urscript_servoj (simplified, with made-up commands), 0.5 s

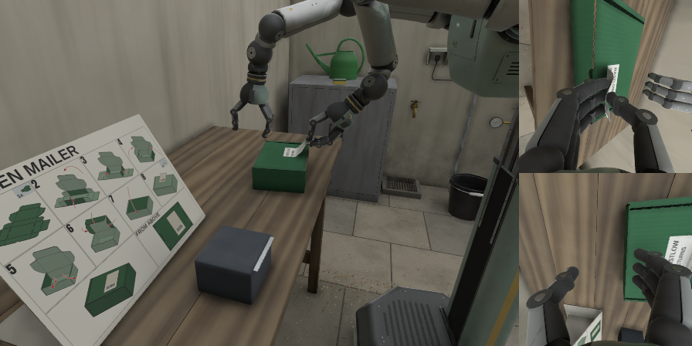R joints 100 -6 -126 49 -61 26 -33, 697 -16 145, 14 2 -99, -99 -5 -14, 82, tips 0 -51 145, 23 49 147, 0 49 147, -23 50 147. L joints 105 -16 -127 112 -80 -34 48, 495 -19 120, 70 8 -71, 71 4 71, 0, tips 0 9 145, 23 -4 146, 0 -6 147, -23 -4 146. Torso joints 822. Base. Camera 441 958 460, 21 -88 -43, -97 -22 -1
right: servoj([1.7528, -0.0962, -2.2065, 0.8520, -1.0698, 0.4453, -0.5688])
right: rq_move(89)
right: set_thumb([0.000, -0.051, 0.145])
right: set_index([0.023, 0.049, 0.147])
right: set_middle([0.000, 0.049, 0.147])
right: set_ring([-0.023, 0.050, 0.147])
left: servoj([1.8331, -0.2834, -2.2148, 1.9566, -1.3918, -0.5888, 0.8371])
left: rq_move(255)
left: set_thumb([0.000, 0.009, 0.145])
left: set_index([0.023, -0.004, 0.146])
left: set_middle([0.000, -0.006, 0.147])
left: set_ring([-0.023, -0.004, 0.146])
set_torso([0.822])
set_base([0.000, 0.000, 0.0000])

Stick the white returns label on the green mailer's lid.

right: servoj([1.7508, -0.0967, -2.2074, 0.8503, -1.0685, 0.4448, -0.5688])
right: rq_move(88)
left: servoj([1.9471, -0.2073, -2.1809, 1.9621, -1.3072, -0.5222, 0.7003])
left: set_thumb([0.000, 0.006, 0.143])
left: set_index([0.023, -0.002, 0.146])
left: set_middle([0.000, -0.001, 0.146])
left: set_ring([-0.023, -0.003, 0.146])
set_torso([0.823])
